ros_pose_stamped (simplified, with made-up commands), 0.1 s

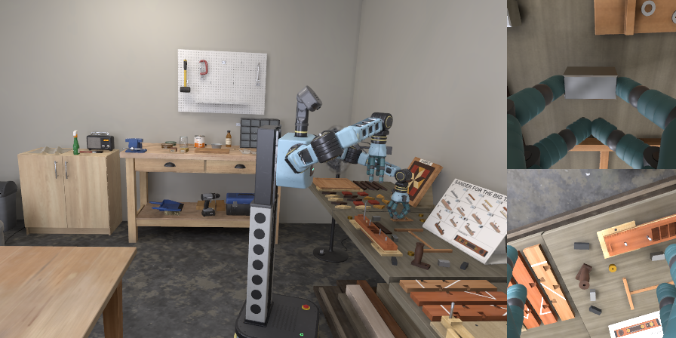R 386 -250 351, 0 0 -100, 0 100 0, 112, tips 19 -66 131, 19 66 131, -19 66 131, -19 -66 131. L 579 193 52, 0 0 -100, 95 30 0, 34, tips 18 24 130, 19 -26 132, -19 -6 126, -19 6 125. Base. Camera 216 -1718 660, -22 95 -21, 97 23 4
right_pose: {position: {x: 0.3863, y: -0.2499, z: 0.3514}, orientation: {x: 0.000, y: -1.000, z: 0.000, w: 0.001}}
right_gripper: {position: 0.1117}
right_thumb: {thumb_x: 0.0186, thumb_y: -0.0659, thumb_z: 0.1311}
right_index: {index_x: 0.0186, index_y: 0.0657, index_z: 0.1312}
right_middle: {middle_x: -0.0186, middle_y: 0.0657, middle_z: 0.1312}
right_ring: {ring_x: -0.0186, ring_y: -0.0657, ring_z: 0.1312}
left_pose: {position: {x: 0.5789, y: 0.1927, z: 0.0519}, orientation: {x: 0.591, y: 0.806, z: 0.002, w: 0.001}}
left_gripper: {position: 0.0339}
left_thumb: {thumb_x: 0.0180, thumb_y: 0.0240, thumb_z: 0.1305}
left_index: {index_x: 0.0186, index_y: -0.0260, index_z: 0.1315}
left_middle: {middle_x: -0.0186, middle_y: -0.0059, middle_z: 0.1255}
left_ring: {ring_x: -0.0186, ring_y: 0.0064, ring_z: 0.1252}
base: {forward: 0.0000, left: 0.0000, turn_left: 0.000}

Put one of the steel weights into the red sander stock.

right_pose: {position: {x: 0.3862, y: -0.2500, z: 0.3514}, orientation: {x: 0.000, y: -1.000, z: 0.000, w: 0.001}}
left_pose: {position: {x: 0.5602, y: 0.1618, z: 0.0902}, orientation: {x: 0.592, y: 0.806, z: 0.000, w: -0.001}}
left_gripper: {position: 0.0194}
left_thumb: {thumb_x: 0.0181, thumb_y: 0.0071, thumb_z: 0.1254}
left_index: {index_x: 0.0186, index_y: 0.0016, index_z: 0.1220}
left_middle: {middle_x: -0.0186, middle_y: -0.0005, middle_z: 0.1228}
left_ring: {ring_x: -0.0186, ring_y: 0.0010, ring_z: 0.1230}
base: {forward: 0.0000, left: -0.0001, turn_left: 0.000}
